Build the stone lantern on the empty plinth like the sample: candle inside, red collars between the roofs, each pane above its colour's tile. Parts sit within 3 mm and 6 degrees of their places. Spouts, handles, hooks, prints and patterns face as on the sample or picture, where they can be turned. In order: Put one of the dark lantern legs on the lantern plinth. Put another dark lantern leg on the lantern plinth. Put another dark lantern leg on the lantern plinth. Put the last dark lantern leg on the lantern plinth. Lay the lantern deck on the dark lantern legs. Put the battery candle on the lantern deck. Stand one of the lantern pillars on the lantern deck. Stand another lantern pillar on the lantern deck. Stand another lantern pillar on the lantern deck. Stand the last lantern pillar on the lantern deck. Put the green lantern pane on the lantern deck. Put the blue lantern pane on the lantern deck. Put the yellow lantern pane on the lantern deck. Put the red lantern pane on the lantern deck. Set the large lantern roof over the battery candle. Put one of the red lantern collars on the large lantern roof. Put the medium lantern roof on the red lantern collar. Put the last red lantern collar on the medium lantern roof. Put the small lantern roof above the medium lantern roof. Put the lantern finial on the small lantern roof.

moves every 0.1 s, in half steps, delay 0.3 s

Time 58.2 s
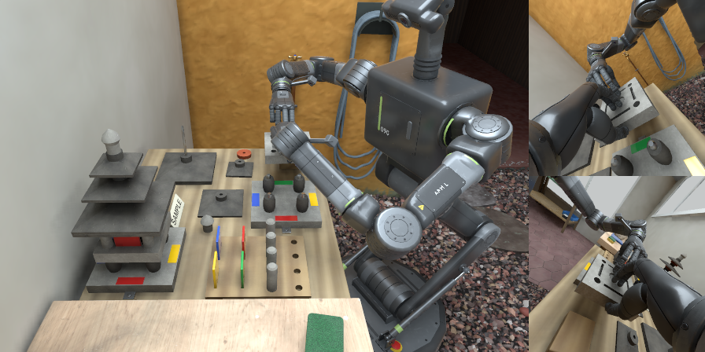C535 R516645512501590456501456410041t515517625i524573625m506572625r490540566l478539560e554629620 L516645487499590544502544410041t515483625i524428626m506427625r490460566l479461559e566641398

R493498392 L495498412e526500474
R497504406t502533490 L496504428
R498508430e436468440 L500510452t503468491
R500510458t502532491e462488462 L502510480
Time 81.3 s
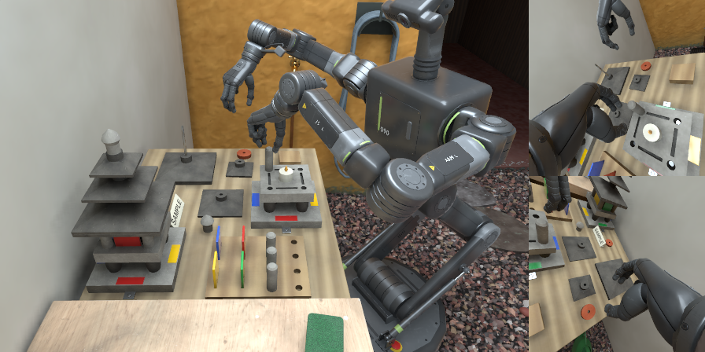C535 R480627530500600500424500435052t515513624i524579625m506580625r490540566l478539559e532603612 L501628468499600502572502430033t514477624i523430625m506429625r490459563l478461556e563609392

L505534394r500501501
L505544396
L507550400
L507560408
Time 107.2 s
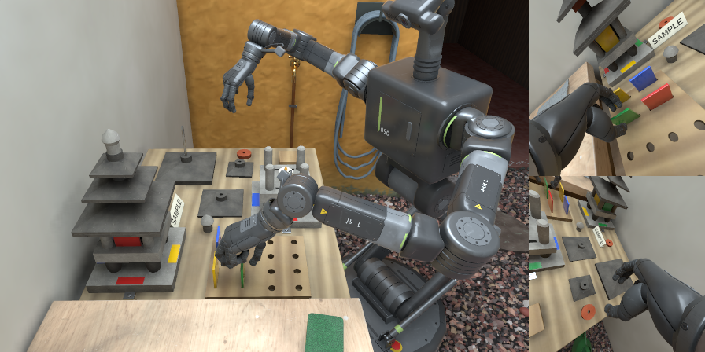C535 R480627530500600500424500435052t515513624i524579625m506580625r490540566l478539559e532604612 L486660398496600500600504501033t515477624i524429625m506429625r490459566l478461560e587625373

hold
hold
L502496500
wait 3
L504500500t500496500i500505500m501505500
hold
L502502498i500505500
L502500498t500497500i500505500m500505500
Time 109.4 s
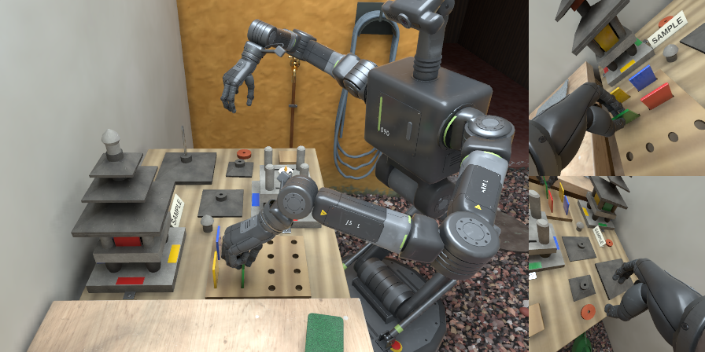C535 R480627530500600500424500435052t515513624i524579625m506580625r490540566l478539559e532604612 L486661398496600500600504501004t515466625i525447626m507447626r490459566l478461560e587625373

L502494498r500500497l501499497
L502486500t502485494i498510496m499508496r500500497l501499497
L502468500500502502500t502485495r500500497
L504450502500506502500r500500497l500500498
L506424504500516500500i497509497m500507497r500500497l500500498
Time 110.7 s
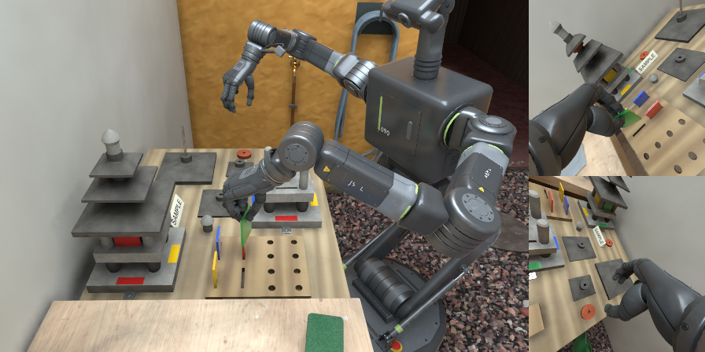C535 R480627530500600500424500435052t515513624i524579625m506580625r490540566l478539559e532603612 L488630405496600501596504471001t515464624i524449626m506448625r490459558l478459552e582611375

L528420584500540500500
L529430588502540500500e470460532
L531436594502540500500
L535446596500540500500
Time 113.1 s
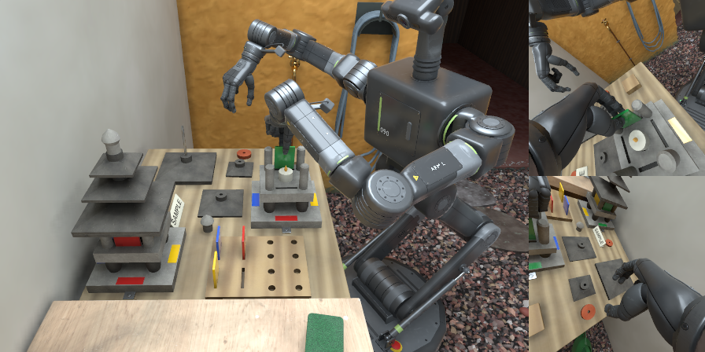C535 R480627530500600500424500435052t515513624i524579625m506580625r490540566l478539559e532604612 L513636479500600504503504400001t515464624i524449626m506448625r490458556l478458551e557620401

L502500500502498498500
L504502502502496498500
L504510502
L504516500
L502518500
L502514500
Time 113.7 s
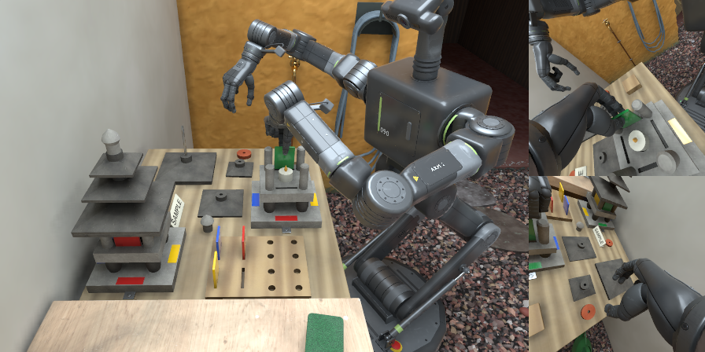C535 R480627530500600500424500435052t515513624i524579625m506580625r490540566l478539559e532604612 L513637480501600505504505400001t515464624i524449626m506448625r490458556l478458551e557621401

hold
hold
L504498498
hold
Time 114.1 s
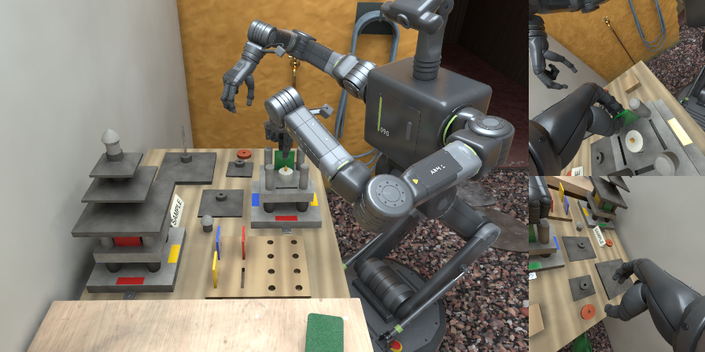C535 R480627530500600500424500435052t515513624i524579625m506580625r490540566l478539559e532604612 L513640480501600505504505400001t515464624i524449626m506448625r490458556l478458551e558623400

hold
hold
hold
hold
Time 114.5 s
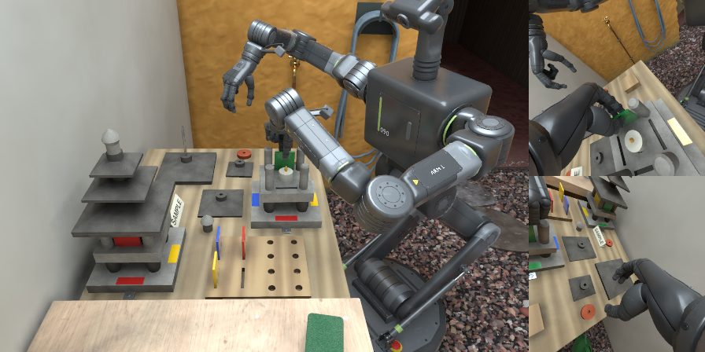C535 R480627530500600500424500435052t515513624i524579625m506580625r490540566l478539559e532604612 L513640480501600505504505400001t515464624i524449626m506448625r490458556l478458551e558623400

L504500498
hold
hold
L502500500
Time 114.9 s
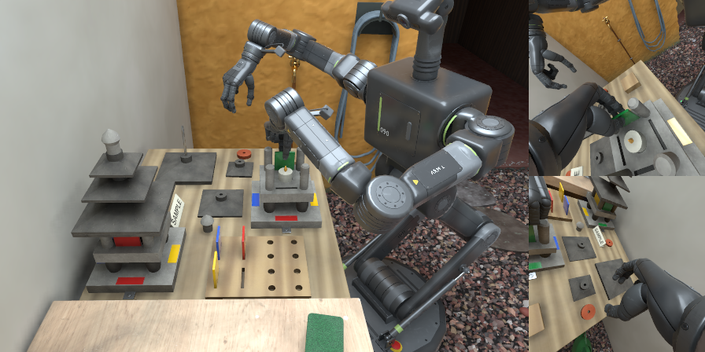C535 R480627530500600500424500435052t515513624i524579625m506580625r490540566l478539559e532604612 L513640480501600505504505400001t515464624i524449626m506448625r490458556l478458551e558623400

hold
hold
hold
L502498498t501492498i499505498m500503499
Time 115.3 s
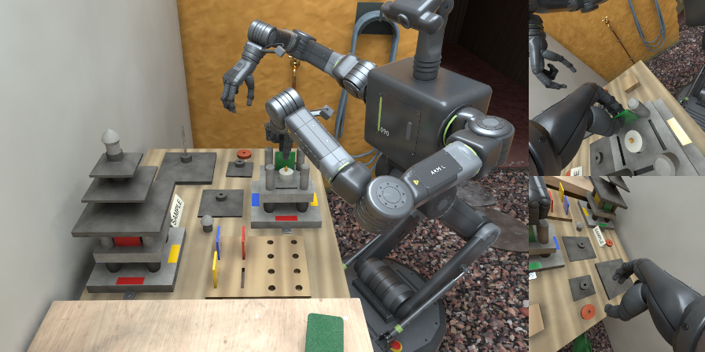C535 R480627530500600500424500435052t515513624i524579625m506580625r490540566l478539559e532604612 L513641480501600505504505400001t515464624i524449626m506448625r490458556l478458551e558624400

Lt499500500i500501500m500501500
Lt500501500i500499500m500499500
L502498500t500501500i500498500m500498500
Lt500502500i500495501m500497500
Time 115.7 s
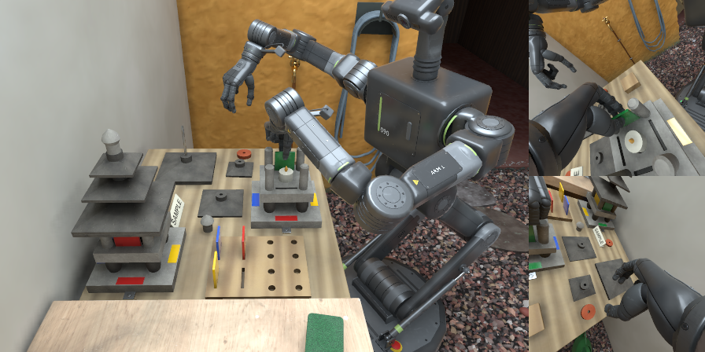C535 R480627530500600500424500435052t515513624i524579625m506580625r490540566l478539559e532604612 L513640480501600505504505400001t515465624i524449626m506448625r490458556l478458551e558623400

L502496500t500502500i500495500m500497500
L502492498t500507499i500485499m500490499r500500503l500501503
L504484498t500506500i499491498m500491500r500501504
L504468500t500503500i500490499m500493500r500503505l501502506
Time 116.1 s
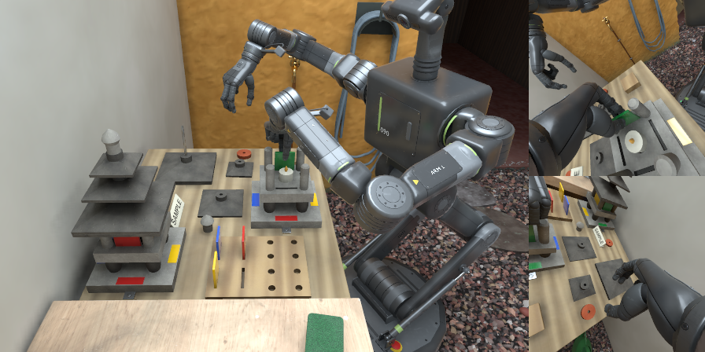C535 R480627530500600500424500435052t515513624i524579625m506580625r490540566l478539559e532604612 L513640480501600505504505400005t515468625i524449626m506446625r490458556l478458551e558623400

L504448500500498500500t500499500r500501506l500501504e494464504
L500420496500488500500t500497500i501498500l500500503e494444502
L496398490500478500500r500499503l500500502e498432498
L488390478500468500500r500500502e502428494
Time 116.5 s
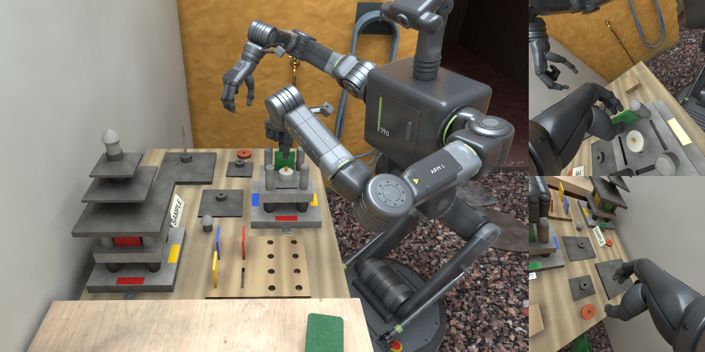C535 R480627530500600500424500435052t515513624i524579625m506580625r490540566l478539559e532604612 L513638480501600505504505400021t515473624i523438625m506437625r490459560l478460554e558622401

L480392464500462500500r500500502
L470402448500460500500l501500501
L462414438500460502500
L452430426500460502500
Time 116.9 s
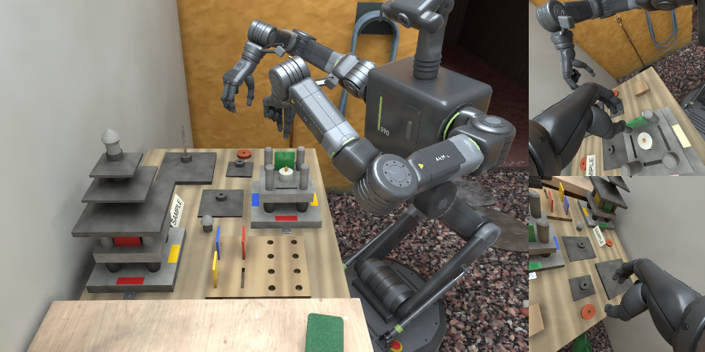C535 R480627530500600500424500435052t515513624i524579625m506580625r490540566l478539559e532603612 L511619478500600505518505402019t515471624i524436625m506436625r490459565l478460558e557609400

L446448416500460500500l500501501
L443474410500460500500
L441496406498460502500e514484484
L441522406498460502500e514498480
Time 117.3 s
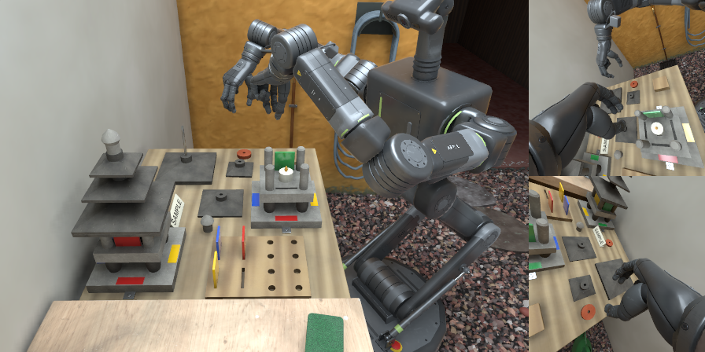C535 R480627530500600500424500435052t515513624i524579625m506580625r490540566l478539559e532604612 L503602466498600505544505411019t515470624i524436625m506436625r490459566l479460559e560598397

L443538410498460500500e514510480
L448558418500460500500e512526478
L452570426500460502500e512532476
L458580432498460502500
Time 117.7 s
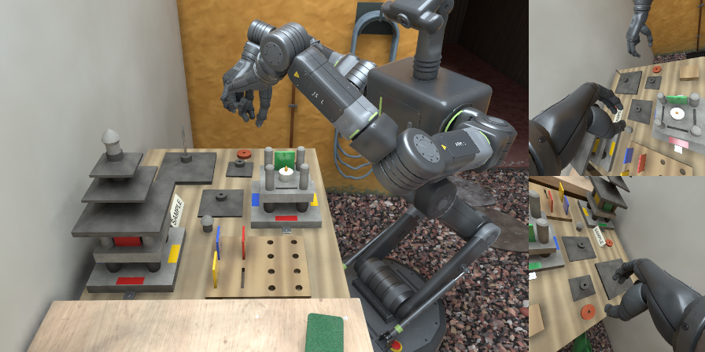C535 R480627530500600500424500435052t515513624i524579625m506580625r490540566l478539559e532603612 L491600447497600504567505426019t515470624i524436625m506436625r490459566l479461560e563595394

L464588440498460502500
L468592448500460502500
L472598454500460500500
L476602462500460500500
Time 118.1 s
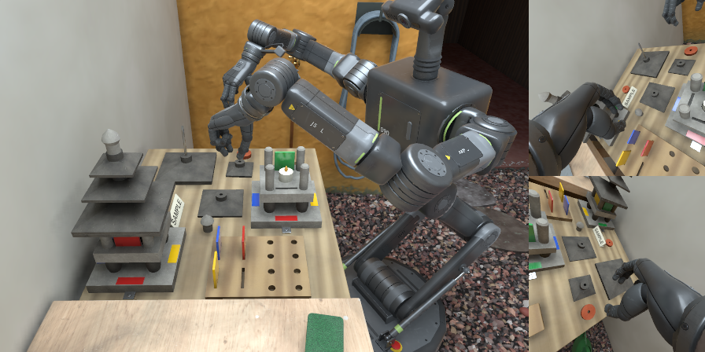C535 R480627530500600500424500435052t515513624i524579625m506580625r490540566l478539559e532604612 L480614432497600503585505448019t515470624i524436625m506436625r490459566l479461560e566601389

L480604468498460502500
L486606476498462502500e506542494
L492604482498464500500e504538498
L496586490500474500500e502534502
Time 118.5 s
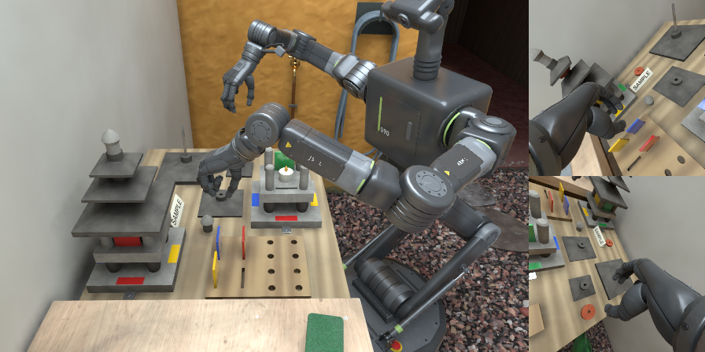C535 R480627530500600500424500435052t515513624i524579625m506580625r490540566l478539559e532604612 L474634422496600502596504474019t515470624i524436625m506436625r490459566l479461560e568610386

L500564496500484500500
L502536500
L502518502
L502506500500498502500
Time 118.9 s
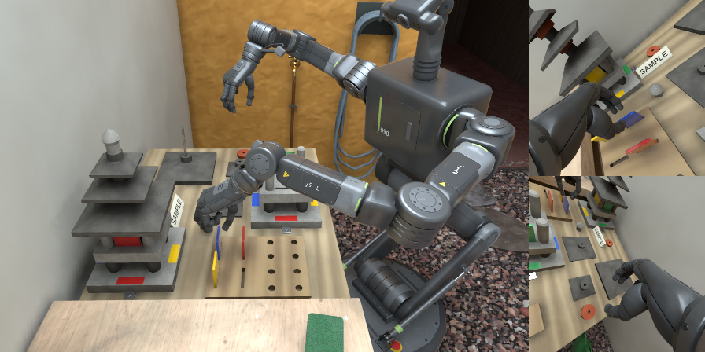C535 R480627530500600500424500435052t515513624i524579625m506580625r490540566l478539559e532604612 L471655418496600500600504498019t515470624i524436625m506436625r490459566l479461560e569618386

hold
L504498498500500500500
hold
hold
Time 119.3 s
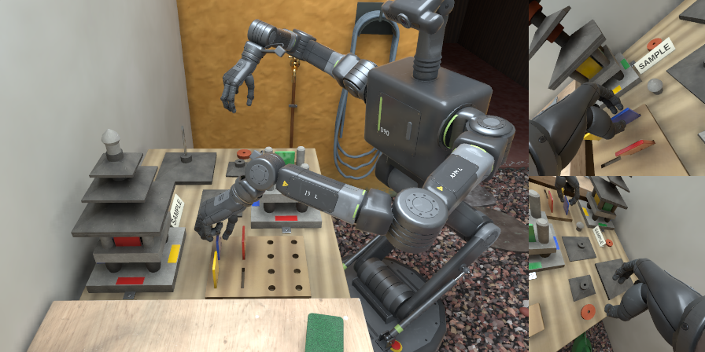C535 R480627530500600500424500435052t515513624i524579625m506580625r490540566l478539559e532604612 L471660418495600500600505501019t515470624i524436625m506436625r490459566l479461560e569621386

hold
hold
hold
L502500500t500498500i500501500m500503500
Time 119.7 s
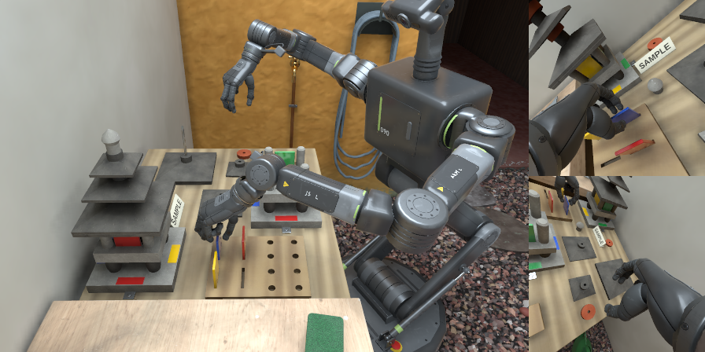C535 R480627530500600500424500435052t515513624i524579625m506580625r490540566l478539559e532604612 L471661418495600500600505501019t515470624i524436625m506436625r490459566l479461560e569621386

Lt500495500i500503500m500505500
L502500500
L502498500t500496500i500503500m500505500
Lt500496500i500504500m500505500
L502498500t500496500m500505500
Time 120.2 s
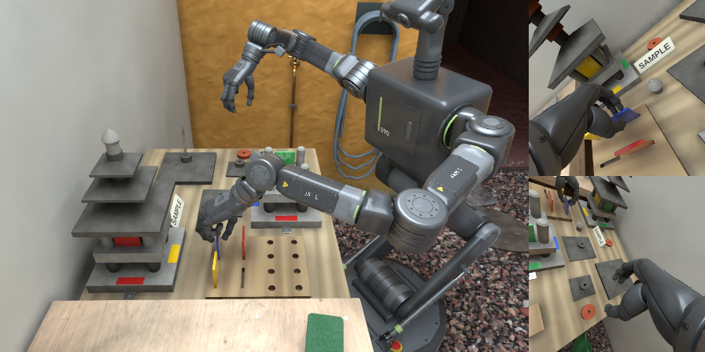C535 R480627530500600500424500435052t515513624i524579625m506580625r490540566l478539559e532604612 L471661418496600500600504501014t515468624i524438625m506439625r490459566l479461560e569621386

Lt500496500i500504500m500505500
Li500504500m500501500
Lt500501500
Li500504500m500500499
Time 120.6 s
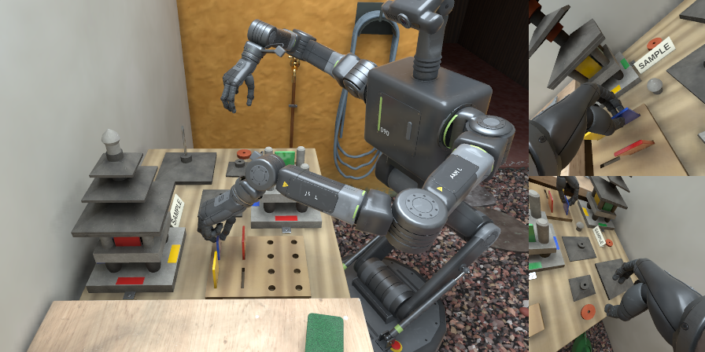C535 R480627530500600500424500435052t515513624i524579625m506580625r490540566l478539559e532604612 L471661419495600500600505501005t515464624i524442625m506445626r490459566l479461560e569621386

Lt501495499i499501500m500503499
Lt501488497i499502499m500506498r500500498l500499498
L502492500t502482494i498504498m499508497r500500497l501500497
L502484500t502483494i499506497m499509496l501499497
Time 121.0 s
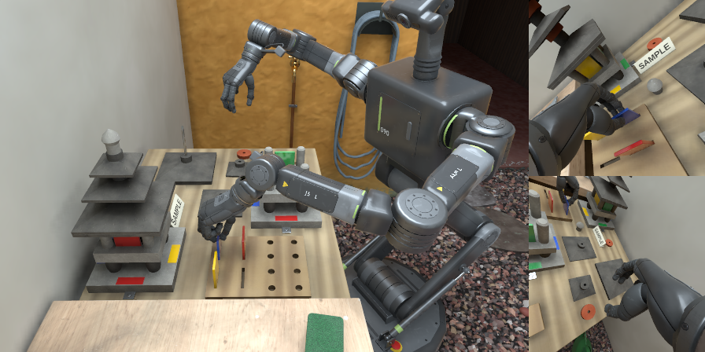C535 R480627530500600500424500435052t515513624i524579625m506580625r490540566l478539559e532604612 L471661419495600500600505501005t515465625i524446625m506445625r490459566l479461560e569621386

L502466500i499507497r500500497l501499497
L506448502m500510495r500500497
L512426514l500500498
L522412528t501484494r500500497l500500498
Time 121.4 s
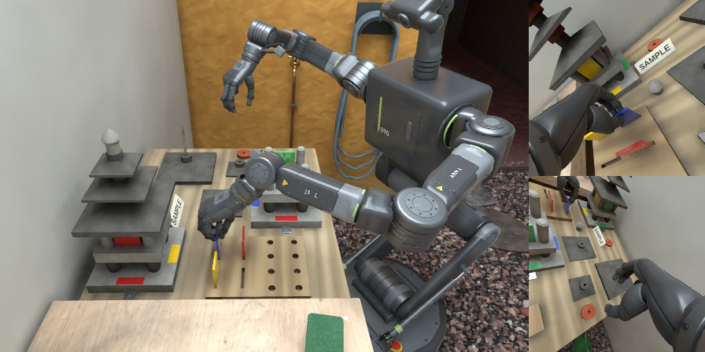C535 R480627530500600500424500435052t515513624i524579625m506580625r490540566l478539559e532604612 L471659419496600500600504501001t515461624i523445625m506445626r490460563l479460557e569621386

L530404544e496448502
L538402556r500500497l500499498
L542404564
L546410568
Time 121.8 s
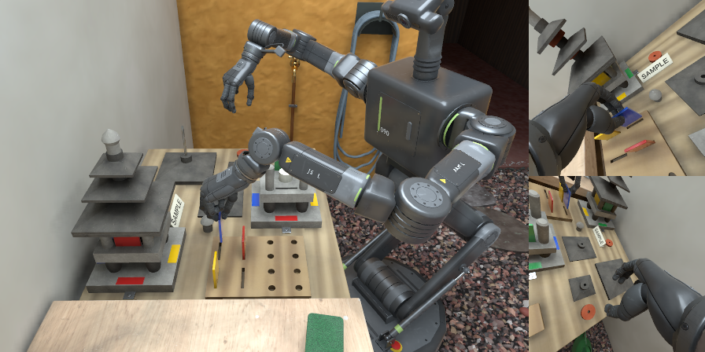C535 R480627530500600500424500435052t515513624i524579625m506580625r490540566l478539559e532604612 L473645422495600500600505501001t515462624i524445625m507446626r490460560l479460554e568615386

L550418572500498500500r500499498l500499498
L554426580
L557442588e486454526
L561458594r499499499e484458530
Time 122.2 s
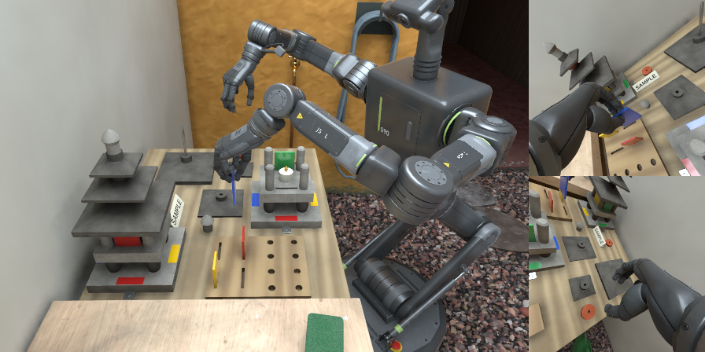C535 R480627530500600500424500435052t515513624i524579625m506580625r490540566l478539559e532604612 L481626436495600500600505501001t515462624i524445625m507446626r490460558l479459552e567605388

L563480594
L561500592
L548518570
L532532546
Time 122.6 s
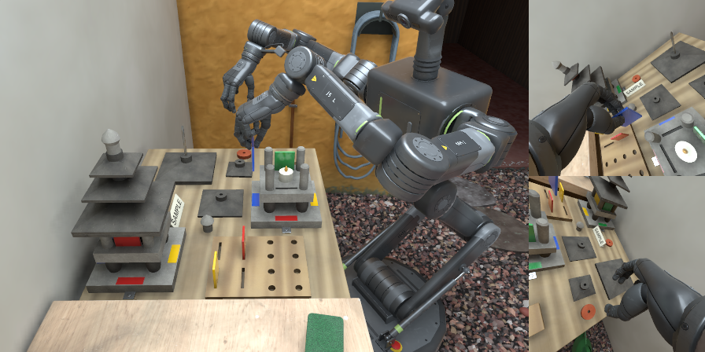C535 R480627530500600500424500435052t515513624i524579625m506580625r490540566l478539559e532604612 L493616454495600499600505502001t515462624i524445625m507446626r490458556l478458551e564596392

L518554522
L508570506
L504574498502500498500e500538490
L502562498
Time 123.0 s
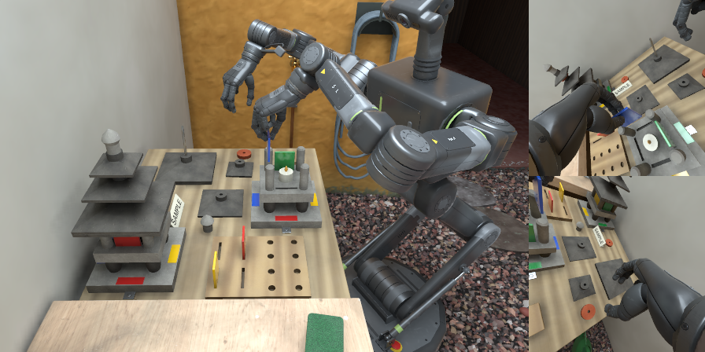C535 R480627530500600500424500435052t515513624i524579625m506580625r490540566l478539559e532603612 L501620467495600499600505502001t515462624i524445625m507446626r490458556l478458551e561595398

L502538498
L502522500
hold
hold
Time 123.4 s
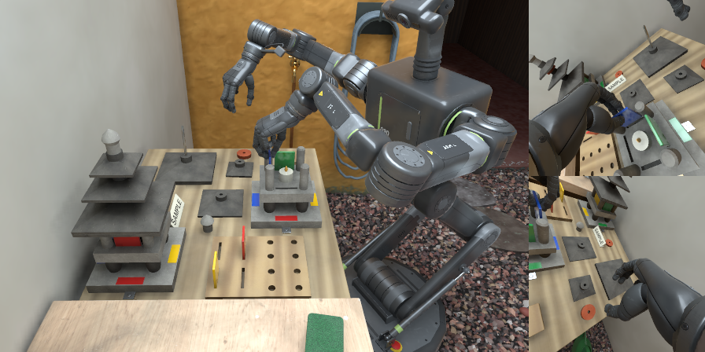C535 R480627530500600500424500435052t515513624i524579625m506580625r490540566l478539559e532603612 L502634467496600500600504502001t515462624i524445625m507446626r490458556l478458551e560602396

hold
Li498506498m498510494r500499500
hold
L504500498498502502500
L504502498494504502500
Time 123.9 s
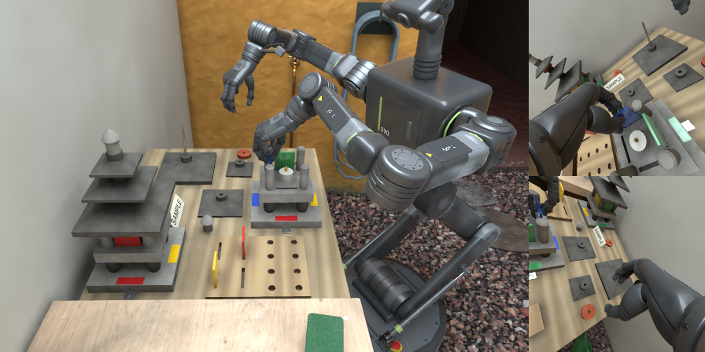C535 R480627530500600500424500435052t515513624i524579625m506580625r490540566l478539559e532603612 L501636467496600500600504502001t515462624i524445625m507446626r490458556l478458551e560604396

L504508498494504502500
L502514500
L502518500
L504520500
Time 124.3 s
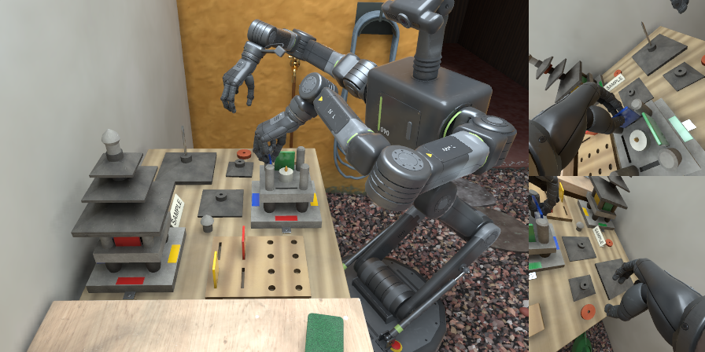C535 R480627530500600500424500435052t515513624i524579625m506580625r490540566l478539559e532603612 L502637467495600498600505501001t515462624i523445625m506447625r490457556l478458551e560604396

L504520500
hold
Lm499508498
hold
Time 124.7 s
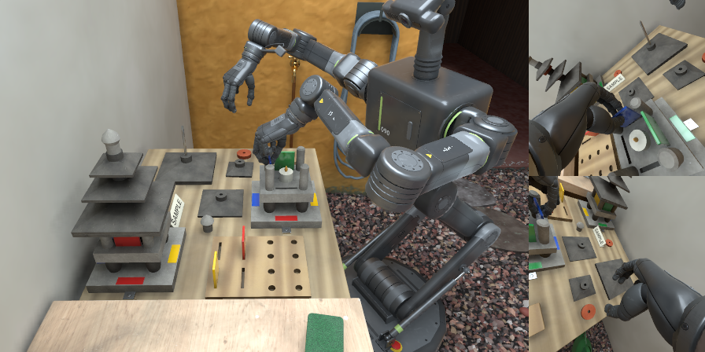C535 R480627530500600500424500435052t515513624i524579625m506580625r490540566l478539559e532603612 L502638467494600497600506500001t515461624i523445625m506447624r490457556l478458551e560605396

hold
hold
hold
hold
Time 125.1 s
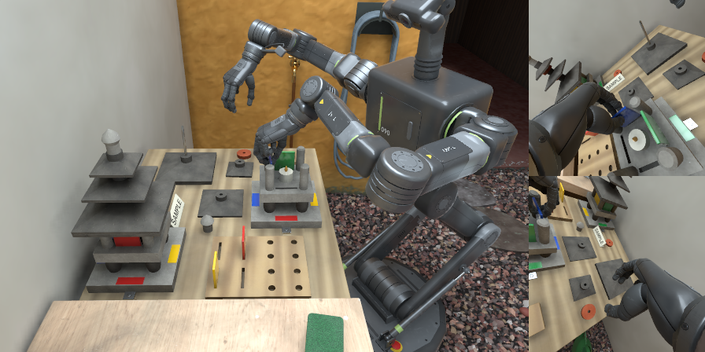C535 R480627530500600500424500435052t515513624i524579625m506580625r490540566l478539559e532604612 L502638467494600497600506500001t515462624i523445625m506447625r490457556l478458551e560605396

hold
hold
hold
hold
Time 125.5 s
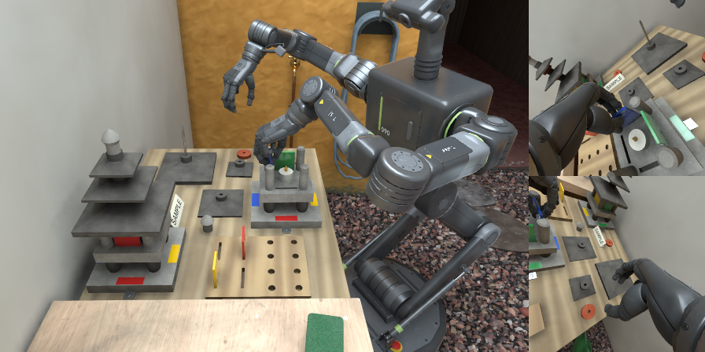C535 R480627530500600500424500435052t515513624i524579625m506580625r490540566l478539559e532604612 L502638467494600497600506500001t515462624i523445625m505447625r490457556l478458551e560605396

hold
Lt500484495m500508496
hold
hold
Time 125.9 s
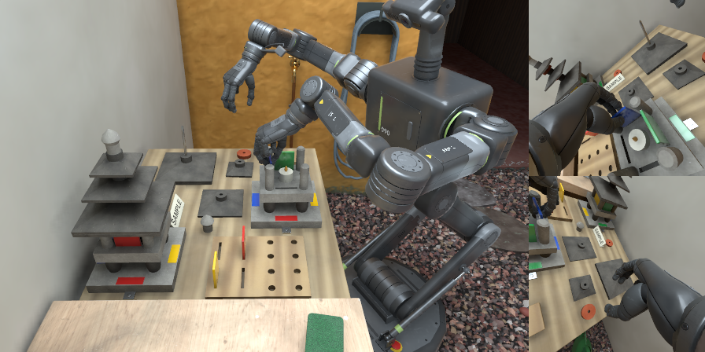C535 R480627530500600500424500435052t515513624i524579625m506580625r490540566l478539559e532604612 L502638467494600497600506500001t515462624i523445625m505447625r490457556l478458551e560605396

hold
hold
hold
hold
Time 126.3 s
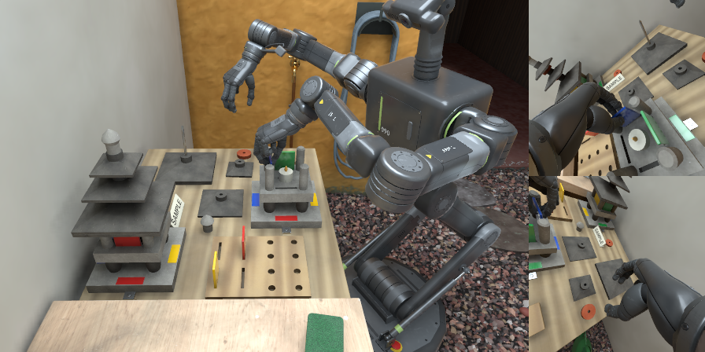C535 R480627530500600500424500435052t515513624i524579625m506580625r490540566l478539559e532604612 L502639467494600497600506500001t514462625i523445625m506447625r490457556l478458551e560605396

hold
hold
hold
hold
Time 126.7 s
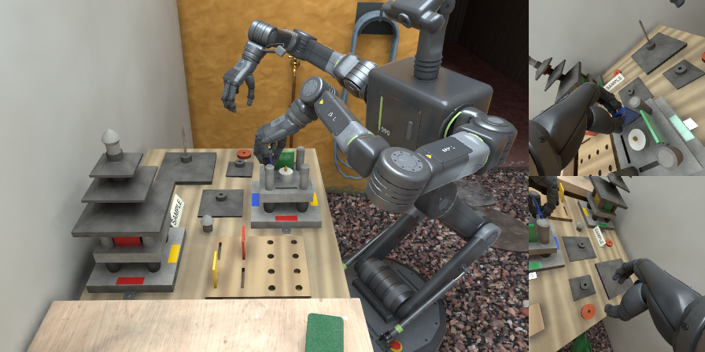C535 R480627530500600500424500435052t515513624i524579625m506580625r490540566l478539559e532604612 L502639467494600497600506500001t514462625i523445625m506448625r490457556l478458551e560605396

L502514498
hold
hold
hold
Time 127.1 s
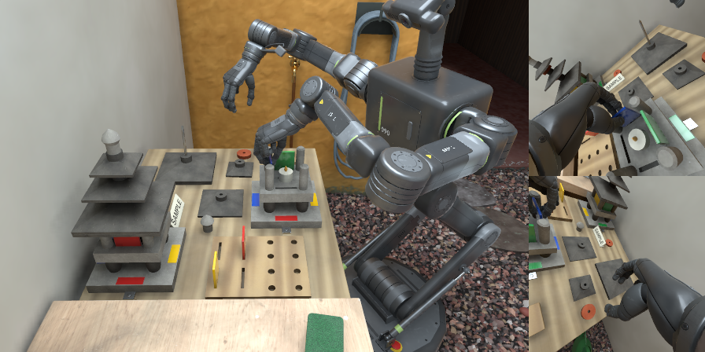C535 R480627530500600500424500435052t515513624i524579625m506580625r490540566l478539559e532603612 L502639467494600497600506500001t514462625i523445625m506448625r490457556l478458551e560605396

hold
hold
hold
hold
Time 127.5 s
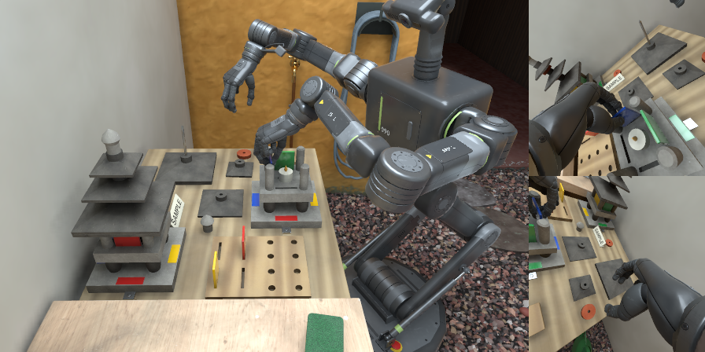C535 R480627530500600500424500435052t515513624i524579625m506580625r490540566l478539559e532603612 L502639467494600497600506500001t514462625i523445625m506448625r490457556l478458551e560605396

hold
hold
hold
hold
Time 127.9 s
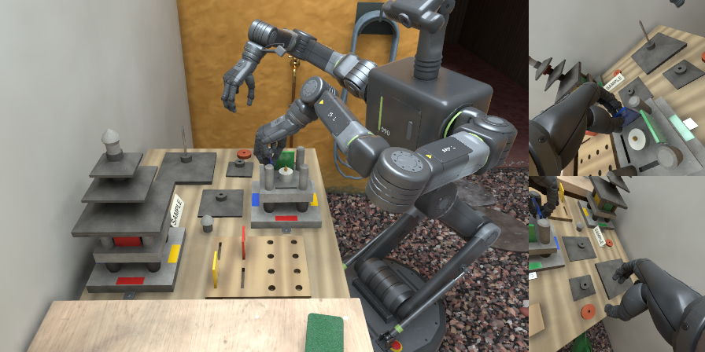C535 R480627530500600500424500435052t515513624i524579625m506580625r490540566l478539559e532603612 L502639467494600497600506500001t514462625i523445625m506448625r490457556l478458551e560605396

hold
hold
hold
hold
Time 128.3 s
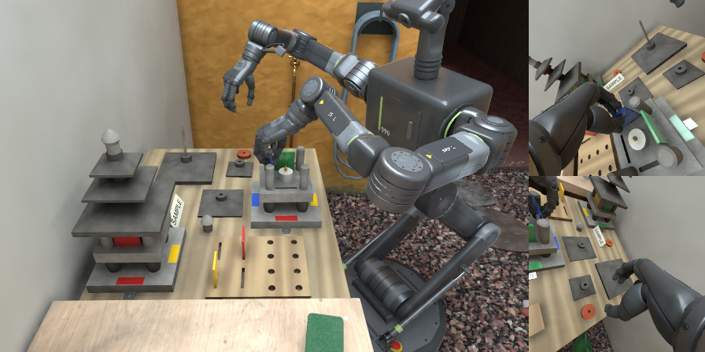C535 R480627530500600500424500435052t515513624i524579625m506580625r490540566l478539559e532603612 L502639467494600497600506500001t514462625i523445625m506448625r490457556l478458551e560605396

hold
hold
hold
hold
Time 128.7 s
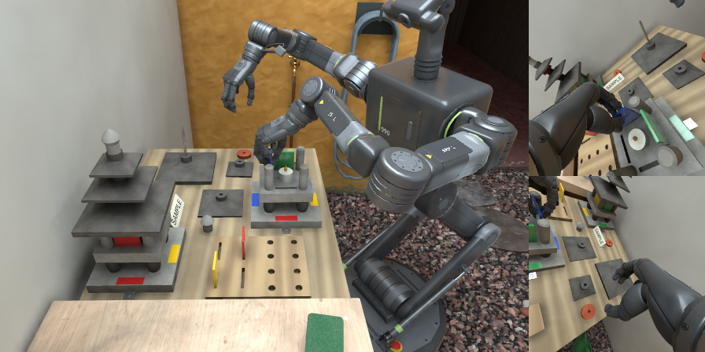C535 R480627530500600500424500435052t515513624i524579625m506580625r490540566l478539559e532603612 L502639467494600497600506500001t514462625i523445625m506448625r490457556l478458551e560605396

hold
hold
hold
Lt500483493i500505498m500506497
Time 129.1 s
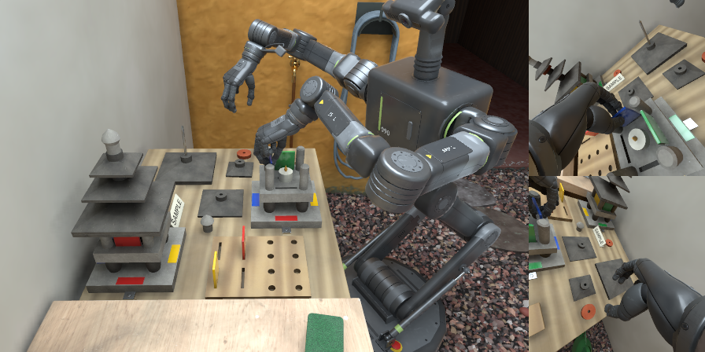C535 R480627530500600500424500435052t515513624i524579625m506580625r490540566l478539559e532603612 L502639467494600497600506500001t514462625i523445625m506448625r490457556l478458551e560605396

hold
hold
hold
hold
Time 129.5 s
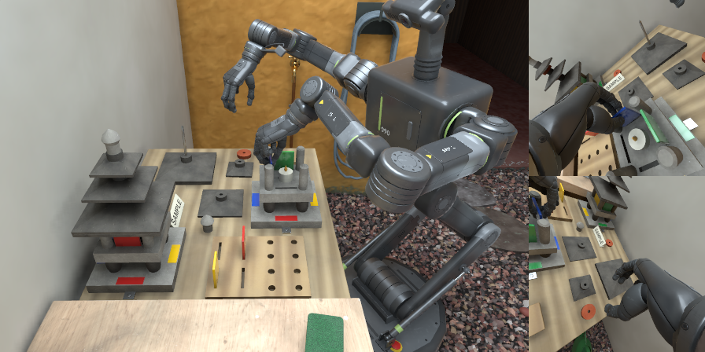C535 R480627530500600500424500435052t515513624i524579625m506580625r490540566l478539559e532603612 L502639467494600497600506500001t514462624i524445625m506447625r490457556l478458551e560605396

hold
hold
hold
hold
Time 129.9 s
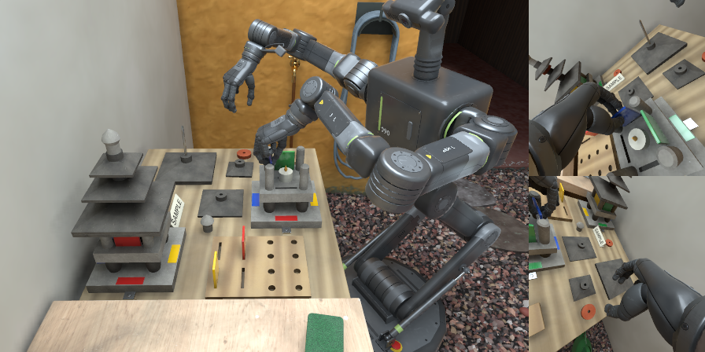C535 R480627530500600500424500435052t515513624i524579625m506580625r490540566l478539559e532603612 L502639467494600497600506500001t514462624i524445625m507447624r490457556l478458551e560605396

hold
hold
hold
hold
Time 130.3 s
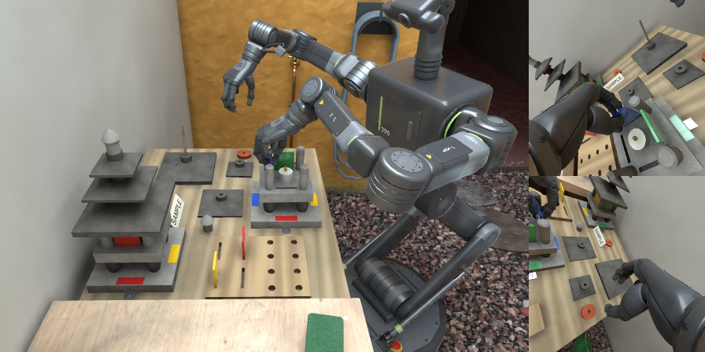C535 R480627530500600500424500435052t515513624i524579625m506580625r490540566l478539559e532603612 L502639467494600497600506500001t514462624i524445625m507447624r490457556l478458551e560605396

hold
hold
hold
hold
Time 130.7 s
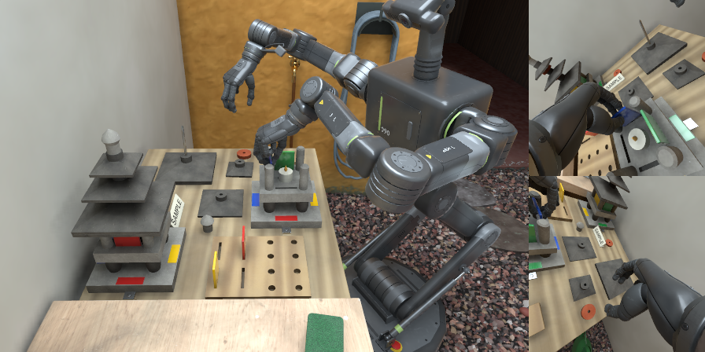C535 R480627530500600500424500435052t515513624i524579625m506580625r490540566l478539559e532603612 L502639467494600497600506500001t514462624i524445625m507447624r490457556l478458551e560605396

hold
hold
Lt501484494
hold
